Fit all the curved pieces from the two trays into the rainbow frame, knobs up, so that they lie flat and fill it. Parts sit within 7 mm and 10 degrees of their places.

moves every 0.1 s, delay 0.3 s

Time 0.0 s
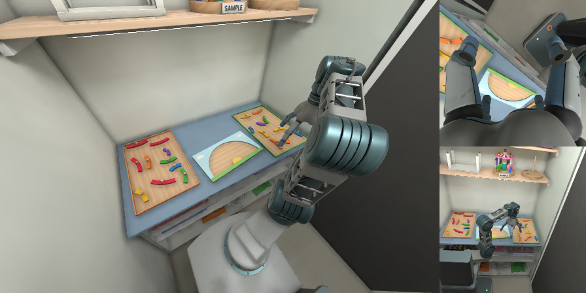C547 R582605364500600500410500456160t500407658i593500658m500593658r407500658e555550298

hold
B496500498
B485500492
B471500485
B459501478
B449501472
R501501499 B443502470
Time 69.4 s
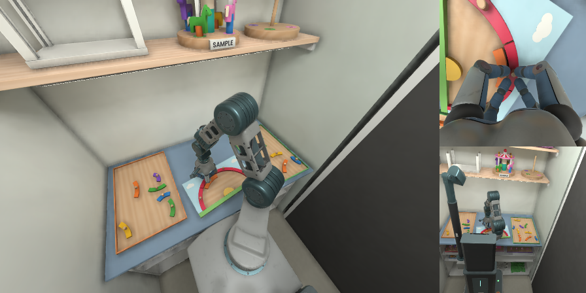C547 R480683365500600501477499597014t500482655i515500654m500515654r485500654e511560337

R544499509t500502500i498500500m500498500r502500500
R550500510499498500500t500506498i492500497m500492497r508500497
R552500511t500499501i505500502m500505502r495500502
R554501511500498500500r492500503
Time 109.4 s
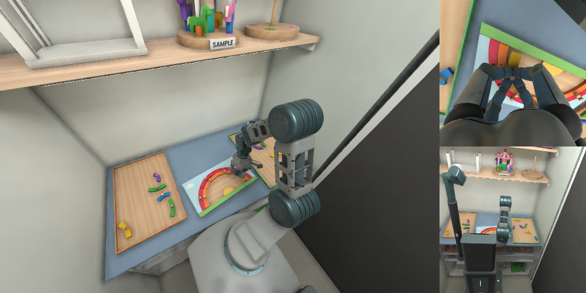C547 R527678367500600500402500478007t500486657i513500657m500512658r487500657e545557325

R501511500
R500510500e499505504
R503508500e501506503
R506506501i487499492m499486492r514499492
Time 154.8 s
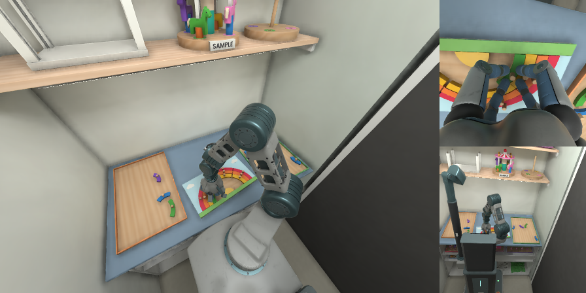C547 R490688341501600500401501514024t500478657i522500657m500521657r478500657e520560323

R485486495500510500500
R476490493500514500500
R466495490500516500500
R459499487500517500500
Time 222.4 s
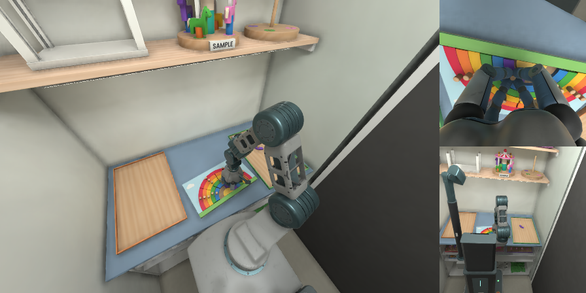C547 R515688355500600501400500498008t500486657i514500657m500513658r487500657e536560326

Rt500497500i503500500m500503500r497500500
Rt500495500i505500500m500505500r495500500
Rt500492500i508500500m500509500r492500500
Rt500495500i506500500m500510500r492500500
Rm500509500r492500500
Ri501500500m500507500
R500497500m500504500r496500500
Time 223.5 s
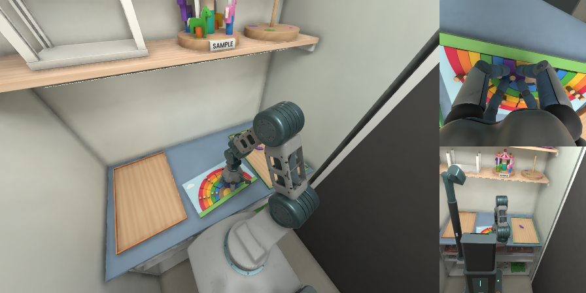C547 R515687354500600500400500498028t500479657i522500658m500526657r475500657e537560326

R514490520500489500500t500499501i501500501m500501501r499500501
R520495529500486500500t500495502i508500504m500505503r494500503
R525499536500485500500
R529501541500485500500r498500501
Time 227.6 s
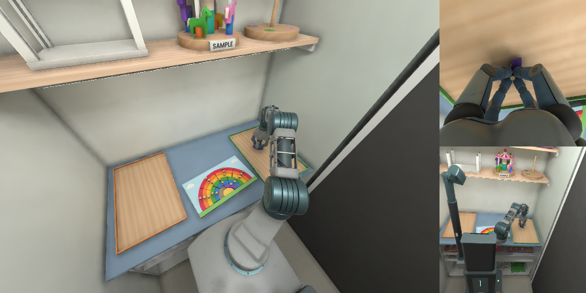C547 R568688429500600500448500415010t500486658i514500658m500515658r485500658e560590365

R490483487500511500500t500509495e498485487
R484488480499514500500
R478493471499517500500
R471496464500518500500
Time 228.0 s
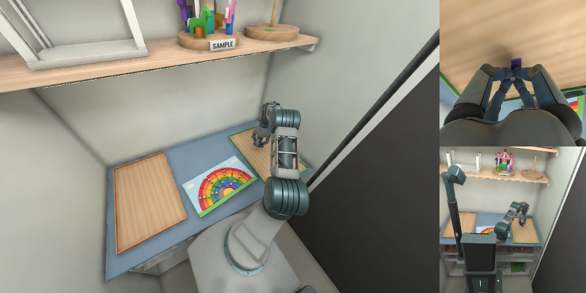C547 R567680428500600501444500417007t500487657i512500657m500513657r487500657e559585362

R467498459500518500500
R466499456499518500500
R465501455499519500500
R464501455499519501500
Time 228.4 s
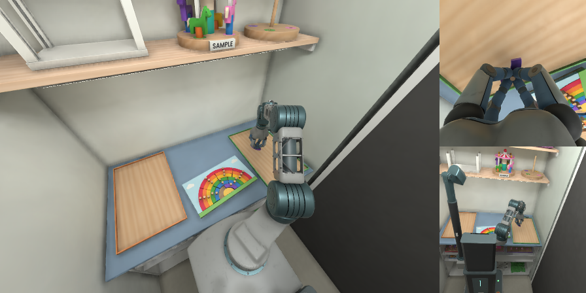C547 R558676417500600501426501432007t500487657i512500657m500513657r487500657e556576353

R465501455499518501500
R465501455499518500500
R464501455499518500500e488488474
R464500455500518501500
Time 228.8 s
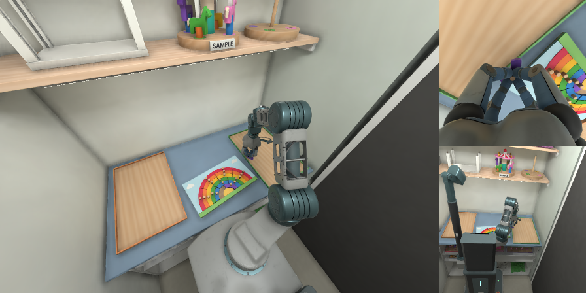C547 R543676398500600501411501454007t500487657i512500657m500513657r487500657e551566342

R465500455500519501500
R464501456499519500500
R464502456499518500500
R465501456499518501500
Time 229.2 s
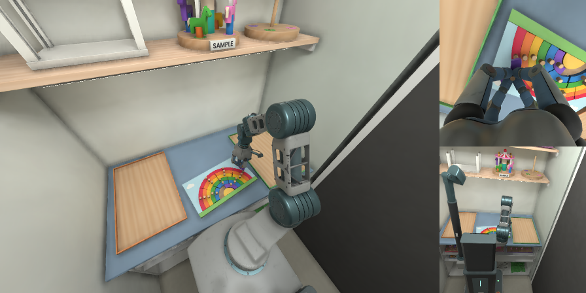C547 R528676379500600501402500479007t500487657i512500657m500513657r487500657e545560331

R467500458499519501500
R470501462499519500500
R476503469499517500500
R482504477499515500500
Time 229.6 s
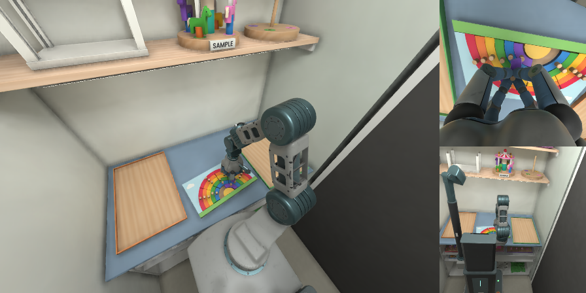C547 R515676363500600501400500502007t500487657i512500657m500513657r487500657e540556322

R489506486499512501500
R494507493500508501500
R498505497
R499503500
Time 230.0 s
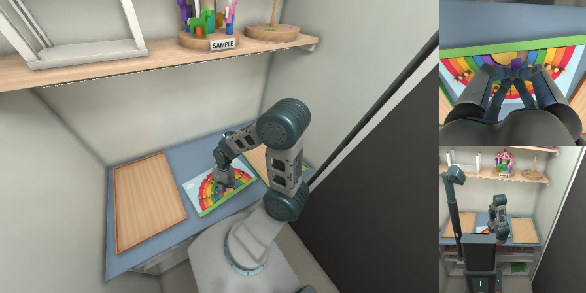C547 R503677347501600501405500530007t500487657i512500657m500513657r487500657e535554319

R500501500499500500500
hold
hold
hold
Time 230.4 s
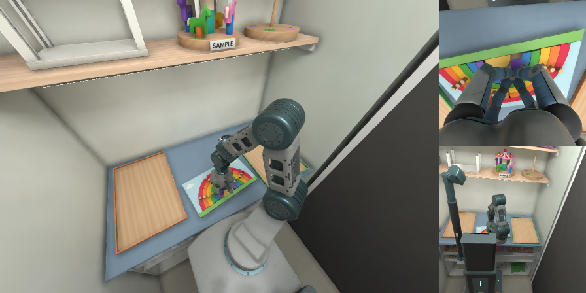C547 R501679345500600501407500537007t500487657i512500657m500513657r487500657e533555319

R500502501
R500504501
R500506500500501500500
R500506499e498504500
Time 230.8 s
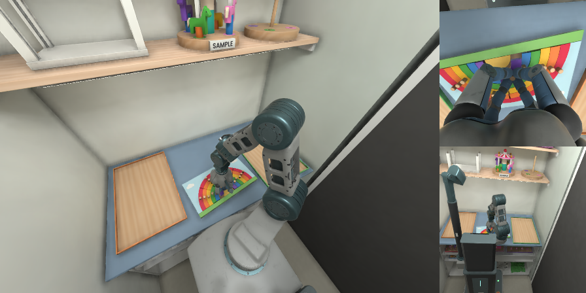C547 R501679345500600500407500537007t500487657i512500657m500513657r487500657e533555319

R501506499
R501506500
R500507500
R499506500
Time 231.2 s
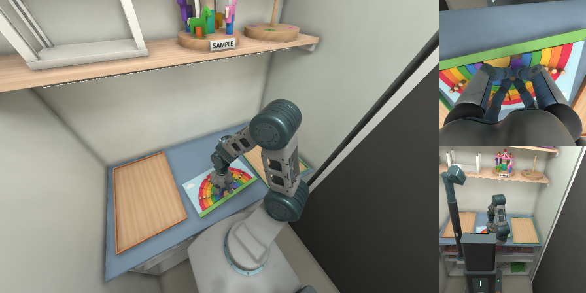C547 R501681345500600500408500538007t500487657i512500657m500513657r487500657e532556320

R500506499
R500506500
R500506500
R500506500
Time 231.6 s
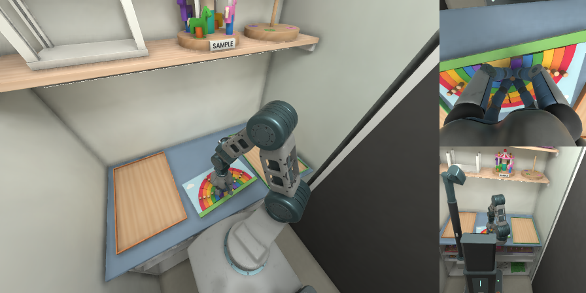C547 R501684345500600500407500538007t500487657i512500657m500513657r487500657e531557321

R500507500
R500506500
R500505500
hold
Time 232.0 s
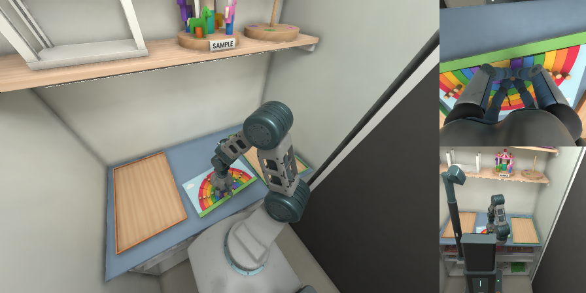C547 R501687345500600500407500538007t500487657i512500657m500513657r487500657e529558323

R500502500
hold
hold
Rt500505497i491499495m500492496r509499496
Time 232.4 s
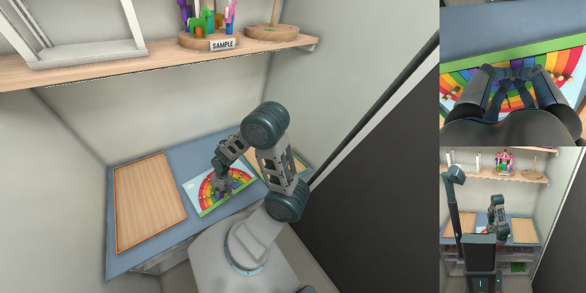C547 R501688345500600500407500538007t500487657i512500657m500513657r487500657e528559324

Rt500501499i498500499m500499499r501500499
Rt500498500i502500500m500502500r498500500
Rt500496500i504500500m500504500r496500500
Rt500494500i508500500m500507500r494500500
Rt500494500i509500500m500507500r493500500
Ri509500501m500505501r492500501
Rt500498501i508500501r493500501
R500499500
R500495500
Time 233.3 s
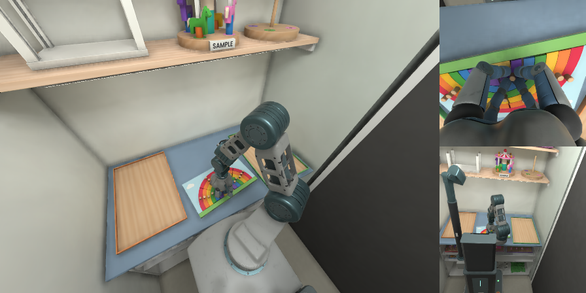C547 R501688345500600500407500538020t500481657i518500657m500519657r481500657e528559324

R500489500t500492500i507500500m500508500r493500500
R500480500i505500500r495500500
R500472500t500491500i505500500m500509500r494500500
R500464500t500483500i515500500m500517500r485500500
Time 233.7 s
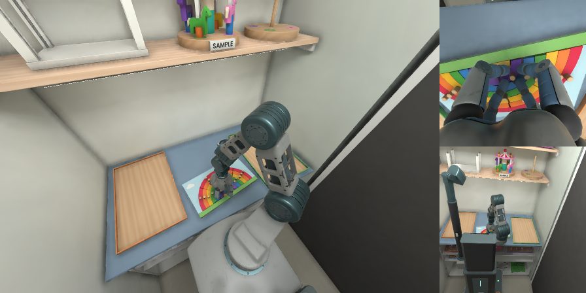C547 R501687345500600500407500538024t500479658i525500658m500522658r475500658e528559323

R500462500t500485500m500516500r485500500
R500464500i512500500
R500470500
R500477500
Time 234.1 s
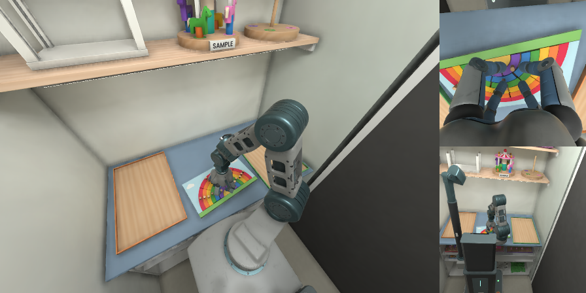C547 R501676345500600500407500538046t500467658i533500658m500532658r467500658e536554317

R500484500t500499500
R500489500
R499493501
R499496501
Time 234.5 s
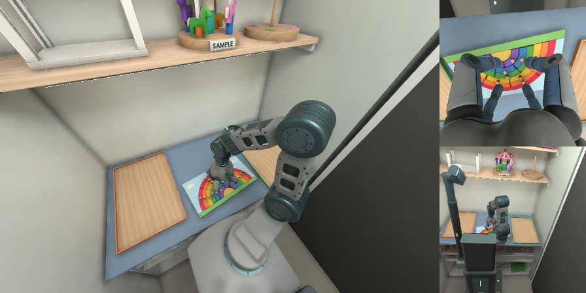C547 R501664345500600500407500538069t500456658i544500658m500544658r456500658e545551310

hold
R500500500
hold
hold
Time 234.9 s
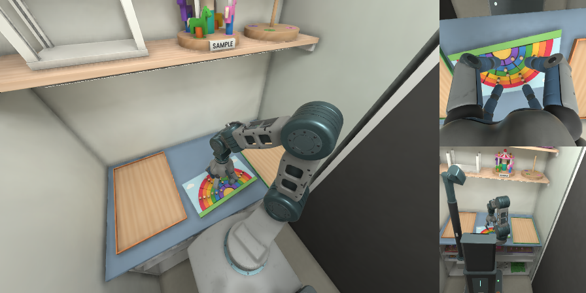C547 R501659345500600500407500538070t500455658i545500658m500544658r455500658e546551309

hold
hold
hold
hold
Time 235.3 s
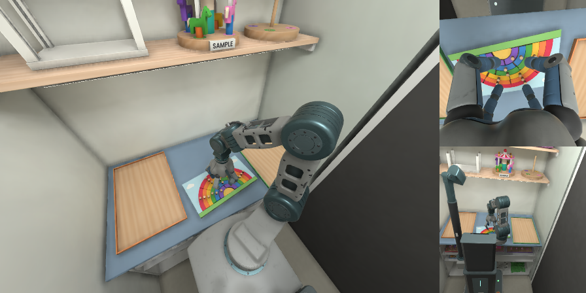C547 R501659345500600500407500538070t500455658i545500658m500544658r455500658e547551309

hold
hold
hold
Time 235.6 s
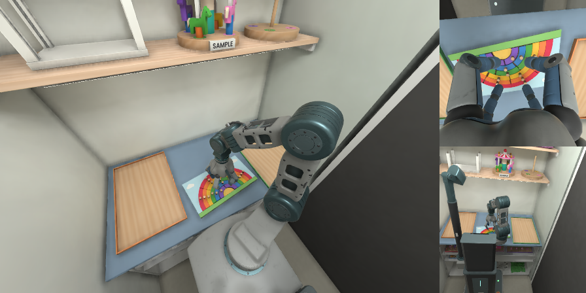C547 R501659345500600500407500538070t500455658i545500658m500544658r455500658e547551309

hold
R500500500
hold
hold
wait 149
done
